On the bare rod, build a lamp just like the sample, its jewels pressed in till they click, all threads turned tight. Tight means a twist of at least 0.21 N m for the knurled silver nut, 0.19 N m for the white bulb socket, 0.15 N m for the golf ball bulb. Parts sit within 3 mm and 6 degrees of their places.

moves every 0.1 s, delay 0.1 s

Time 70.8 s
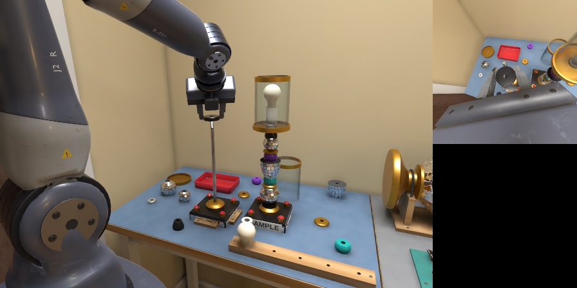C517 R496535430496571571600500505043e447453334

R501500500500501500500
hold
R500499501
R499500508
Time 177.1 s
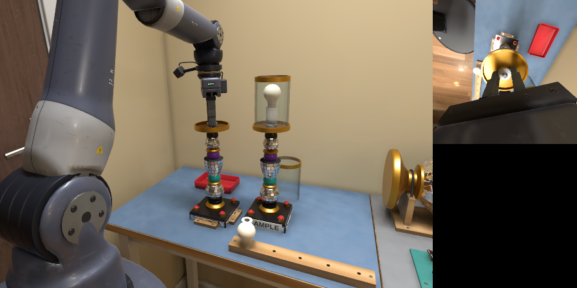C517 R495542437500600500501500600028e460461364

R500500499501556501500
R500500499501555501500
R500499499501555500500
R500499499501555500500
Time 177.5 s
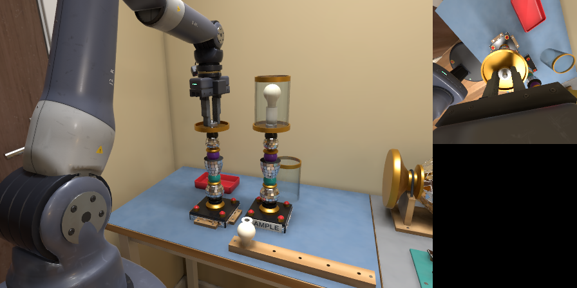C517 R495542438500600500581500559028e461461364

R500499499501555500500
R500499498501551500500
R500499498500532500500
R500499498500512500500
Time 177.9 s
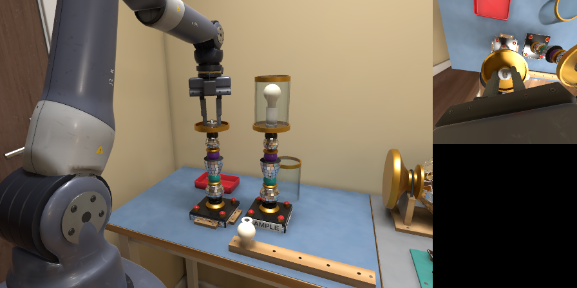C517 R495542438500600500600500492028e460460363

hold
hold
R500499498500499500510
hold
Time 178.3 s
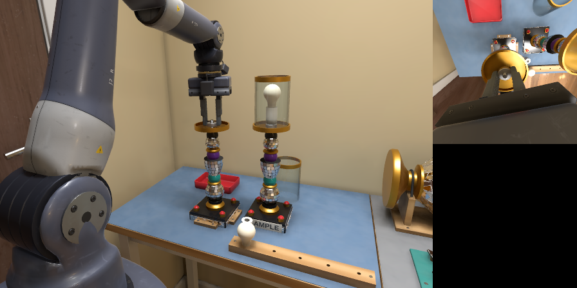C517 R495542438500600501598500482028e460460363

hold
hold
R500499500500496500500
R500499500499476500500
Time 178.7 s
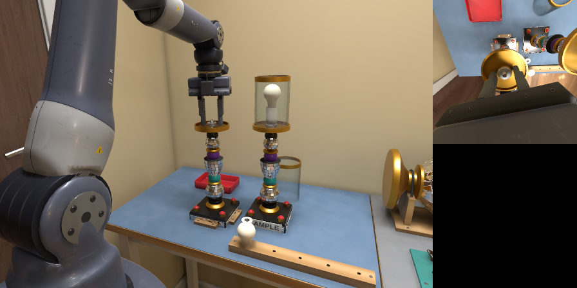C517 R495542437500600500599500483038e460460363

R500500499499455500500
R500500499500446500500
R500500499500444500500
R500499499500443499500
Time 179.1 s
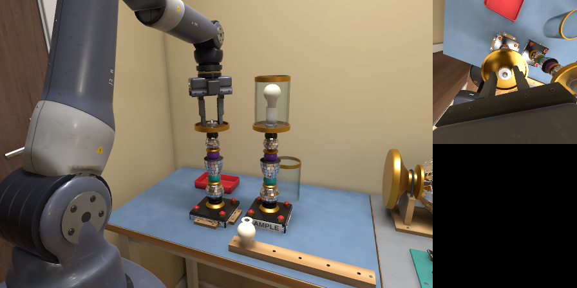C517 R495542437500600500589500546038e461460364

R500499499500442499500
R500499499499442500500
R500500499499443500500
R500500499500444500500
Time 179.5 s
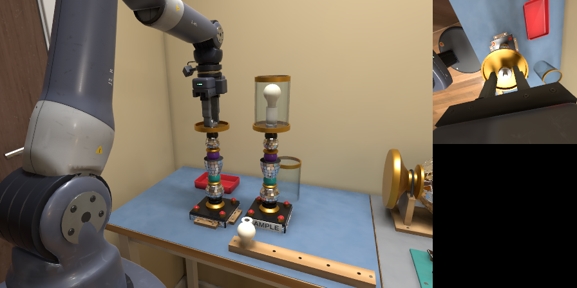C517 R495542437500600500522500598038e460460364

R500499499500443500500
R501499499499444499500
R500500500499443499500
R500500500500443500500
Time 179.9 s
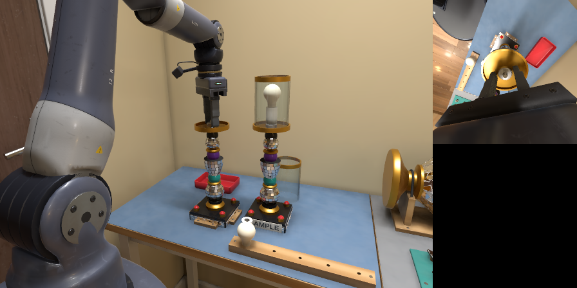C517 R495542437500600500441500581038e460460364

R500499499500443500500
R500499498499443500500
R500500499499443499500
R500500500500443499500
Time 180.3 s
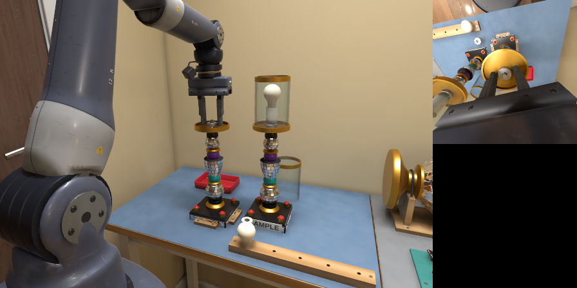C517 R495542437500600500402500519038e460460364

R500499499500443500500
R500499499499443500500
R501500499499443499500
R500500499500444499500
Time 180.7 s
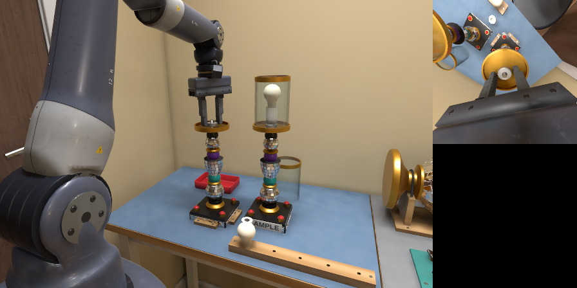C517 R495542437500600500422500438038e461461364

R500499499500447500462
R500499499500467500500
R500500499500488500500
hold
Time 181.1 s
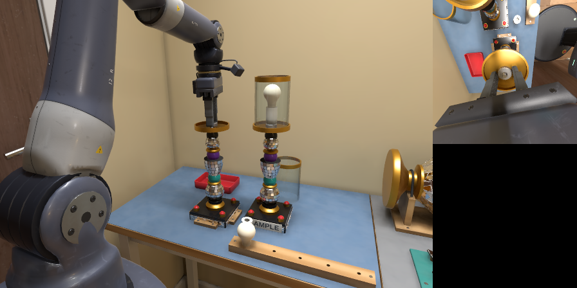C517 R495542437500600500480500402029e460460363

hold
hold
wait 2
R500500499500522500500
R500500499500544500500
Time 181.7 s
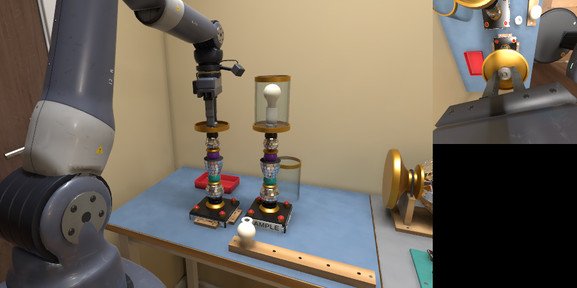C517 R495542437500600500470500405028e460460363

R500500499500552501500
R500500499501552501500
R500500499501552500500
R500500499500552500500
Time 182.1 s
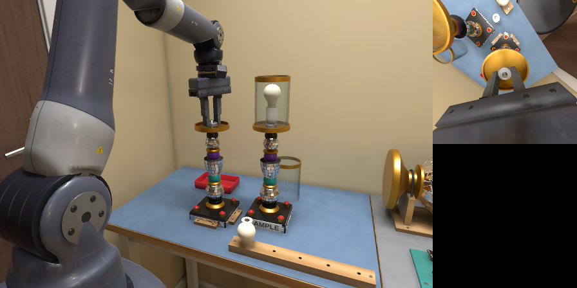C517 R495542437500600500411500454028e460460364

R500500499501552501500
R500500499501552500500
R500500499501553500500
R500500499501553501500
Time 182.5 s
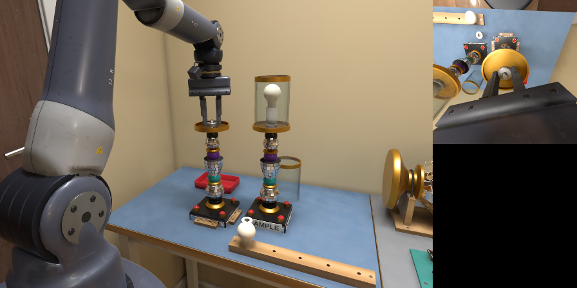C517 R495542437500600500402500520028e460460364

R500500499501552501500
R500500499501552501500
R500500499501552501500
R500500499501551501500
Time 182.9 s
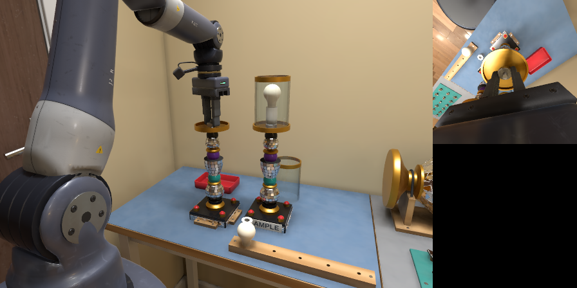C517 R495542437500600500445500584028e460461364

R500500499501553501500
R500500499501552501500
R500500499502552500500
R500500499502552500500
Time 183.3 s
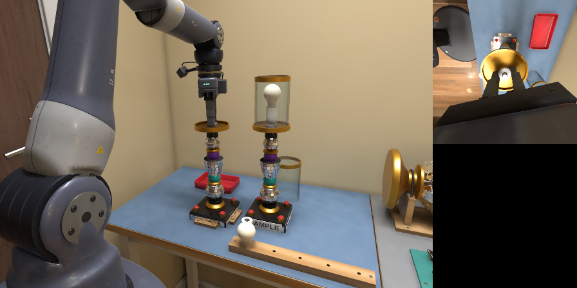C517 R495543437500600499530501596028e461461364

R500500499501553500500
R500500499501553500500
R500500499501552500500
R500500499501552500500
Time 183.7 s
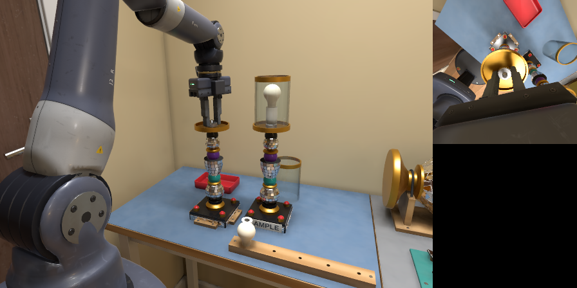C517 R495543437500600500584500554028e461461364

R500500499501552500500
R500500499501549500500
R500500499501531500500
hold
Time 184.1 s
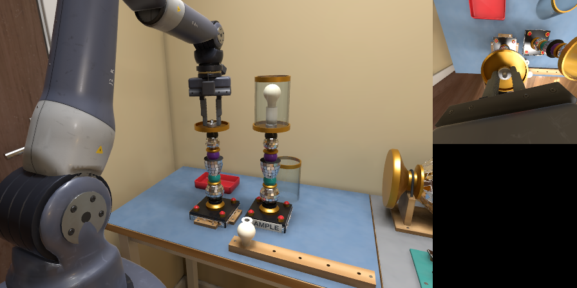C517 R495543437500600500599500485028e461461364

hold
R500500499500500500500
hold
R500500499500500500510
hold
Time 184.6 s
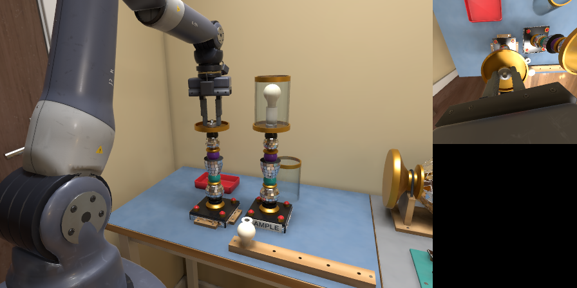C517 R495543437500600500598500481028e461461364

hold
hold
R500499499500496500500
R500499499500476500500
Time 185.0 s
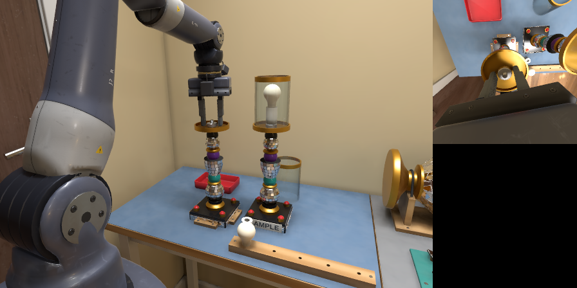C517 R495543437500600500599500484038e461461364

R500499500500455500500
R500499499500446500500
R500499499500444499500
R500499499500443499500
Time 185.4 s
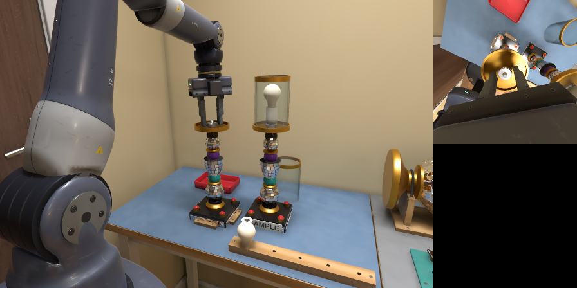C517 R495543437500600500583500555038e460460363

R500500499499443500500
R501500499499443500500
R501499499500443500500
R500499499500443500500
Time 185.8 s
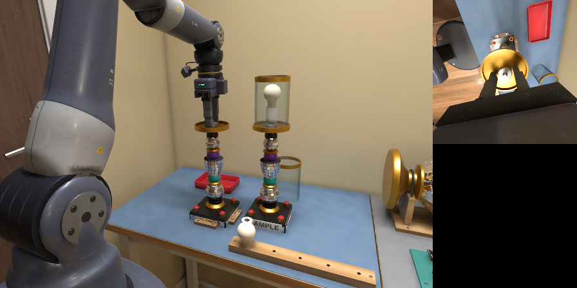C517 R495543437500600500512500599038e461460364

R500499499499444499500
R500500500499443499500
R500500500500442500500
R500499499500443500500
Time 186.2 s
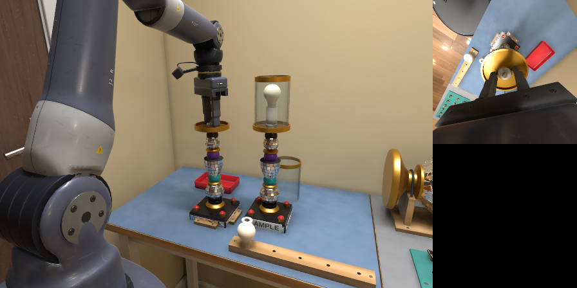C517 R495543438500600500441500581038e460461364

R500499498499444499500
R500499499499443499500
R500500499499442500500
R500500499500442500500
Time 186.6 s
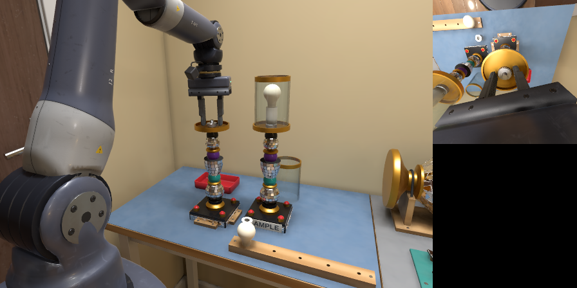C517 R495542437500600500400500497038e460461364

R500499499500443500500
R500499499499443500500
R500499500499443499500
R500500500500443499500
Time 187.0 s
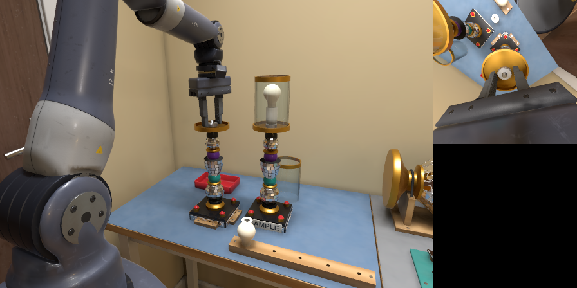C517 R495542437500600500429500430038e461461364

R500499499500448500463
R500499498500467500500
hold
R500500499
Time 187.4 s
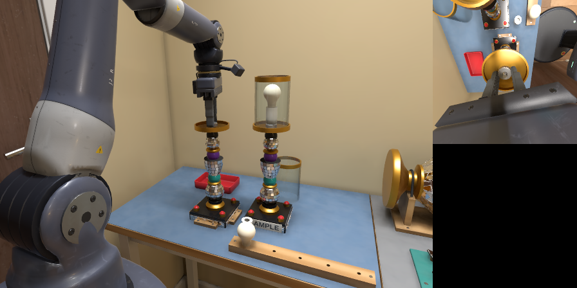C517 R495542437500600500482500402028e460460363

R500500499500500500500
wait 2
R500500499500522500500
R500500499500544500500
R500500499501552500500
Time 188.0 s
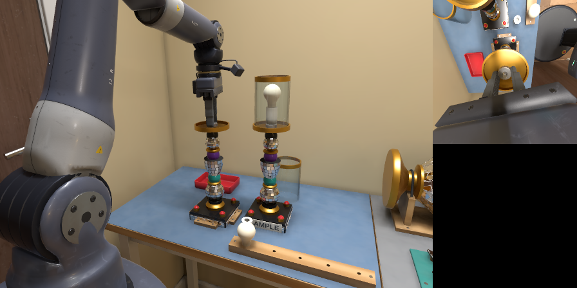C517 R495542437500600500470500405027e460460364

R500500499501552501500
R500500499501551501500
R500500499501552500500
R500500499500553500500
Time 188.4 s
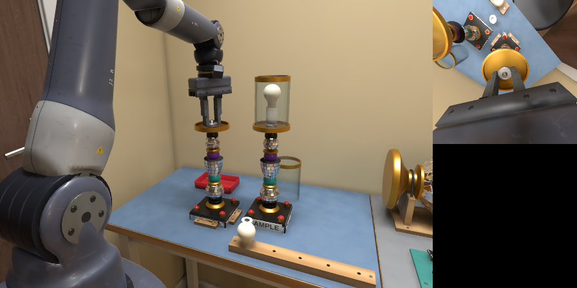C517 R495542437500600500412500453027e461461364

R500500499501553500500
R500500499501552500500
R500500499501552501500
R500500499500552501500
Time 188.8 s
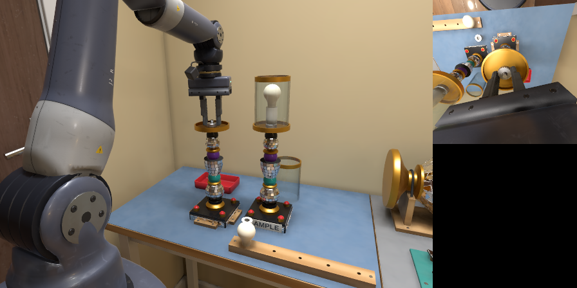C517 R495542437500600500408500539028e460460364

R500500499501552501500
R500500499501552501500
R500500499501552501500
R500500499501552501500
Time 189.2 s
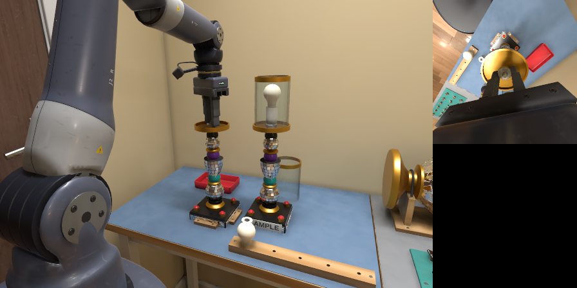C517 R495542437500600500462501593028e461461364

R500500499501553500500
R500500499502552500500
R500500499502551500500
R500500499501551500500
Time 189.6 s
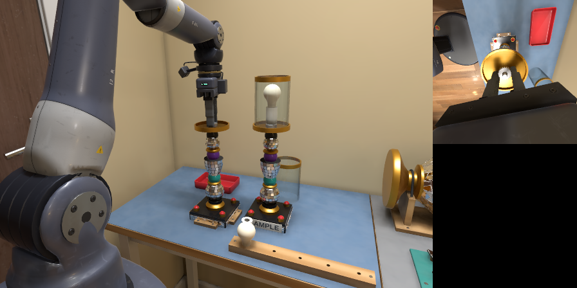C517 R495542437500600500540500592028e461461364

R500500499501552500500
R500500499501552500500
R500500499501552500500
R500500499501551500500
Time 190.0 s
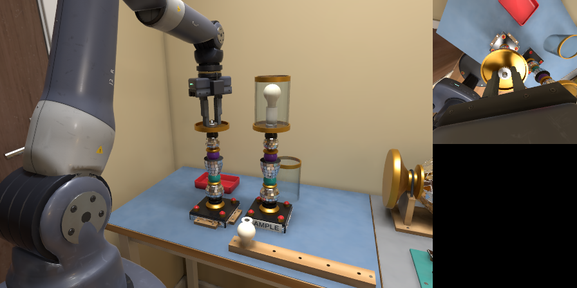C517 R495543437500600500593500537028e461461364

R500500499501549500500
R500500499501531500500
R500500499500511500500
hold
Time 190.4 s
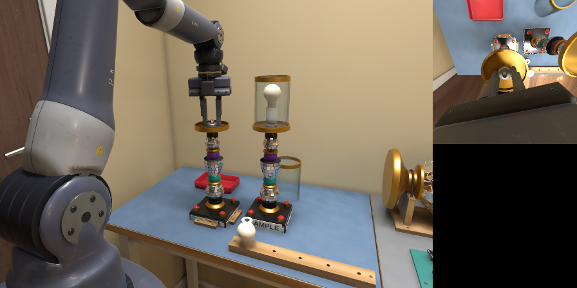C517 R495543437500600500599500483028e461460364

R500500499500500500500
R500500499500500500510
hold
hold
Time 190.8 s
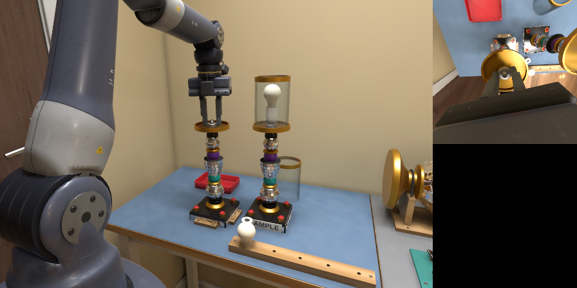C517 R495543437500600500598500482037e461461364

hold
R500499500500496500500
R500499500500476500500
R500500499500455500500
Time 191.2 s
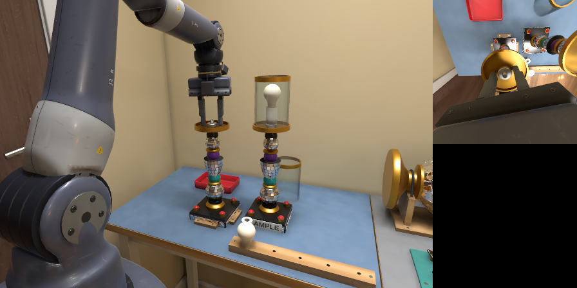C517 R495543437500600500600500497038e461461364

R500500499500446499500
R500499499500444499500
R500499499499443500500
R501499499499443500500
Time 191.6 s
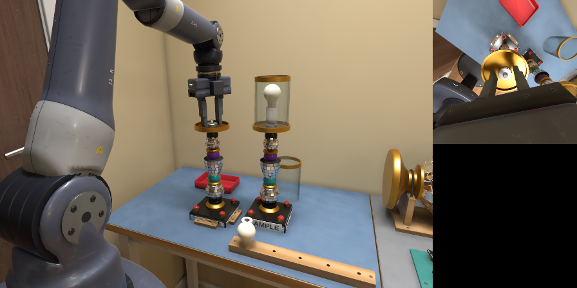C517 R495543437500600500570500572038e460461364

R501500499500443500500
R500500499500444500500
R500499499500443500500
R500499499499443499500
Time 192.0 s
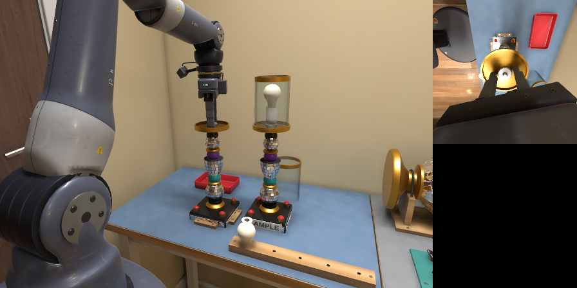C517 R495543437500600500491500600038e461461364

R500499499499443499500
R500500500500443500500
R500500499500443500500
R500500499499443500500
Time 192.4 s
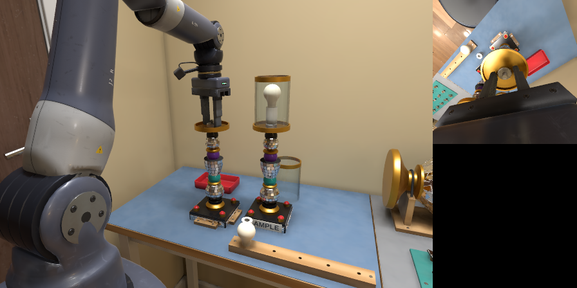C517 R495543437500600500419500558038e461460364

R500499499499443499500
R500499499500443499500
R500499499500443500500
R500500499499444500500
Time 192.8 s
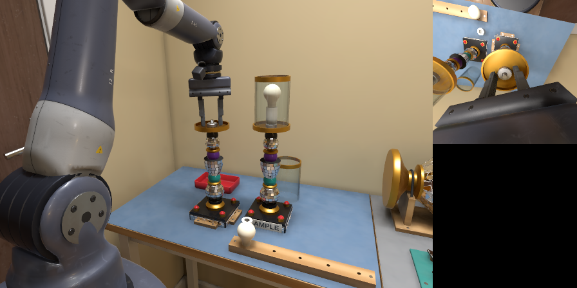C517 R495543437500600500403500476038e460460364

R500500499499443499500
R500499499500442499500
R500499499500443500500
R500500499499448500463
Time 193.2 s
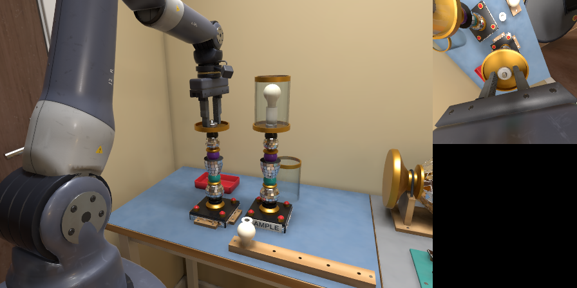C517 R495543437500600500446500416038e460460363

R500500500500468500500
R500499500500488500500
hold
hold
